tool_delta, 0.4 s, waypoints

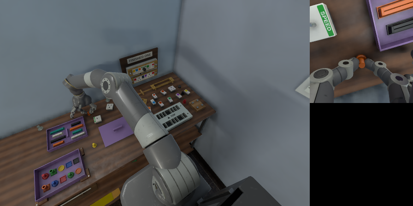R -482 814 604, -5 100 0, -99 -5 -14, 7, tips 0 -16 175, 30 105 171, 0 15 178, -30 105 171. Base. Camera 843, 0 76 65, 100 0 0

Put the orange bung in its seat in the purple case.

R500500494500500499493t500508497i500493504m500485494r500493504 B500500500
